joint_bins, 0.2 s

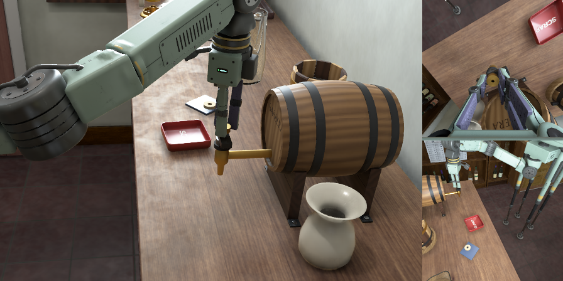R joints 53 108 -77 72 -76 107 -114, 786 -149 173, 0 0 -100, 68 73 0, 23. Torso joints 581. Camera 387 -866 637, 39 76 -52, 90 -43 6

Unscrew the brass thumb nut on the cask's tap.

127 124 133 127 124 132 47 2 128
